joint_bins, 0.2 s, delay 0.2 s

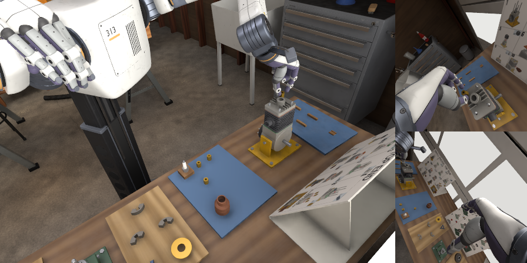R joints 51 117 2 129 -60 86 -145, 292 -345 494, 0 0 -100, 100 0 0, 96, tips 15 -12 123, 21 106 124, 4 106 125, -13 107 122, -28 104 102. L joints 105 18 -111 93 74 -96 128, 585 105 225, 1 0 -100, -58 -82 0, 8, tips 16 -30 124, 16 -63 126, 7 -42 72, -10 -40 65, -22 -39 57. Torso joints 801. Base. Camera 659 -577 668, -37 65 -67, 91 41 -10

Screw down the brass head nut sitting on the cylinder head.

128 127 127 127 127 128 127 255 128 128 128 128 128 128 128 128 128 128 128 128 128 128 128 128 127 128 126 128 128 127 22 128 128 128 128 128 128 128 128 128 128 128 128 128 128 128 128 128 128 128
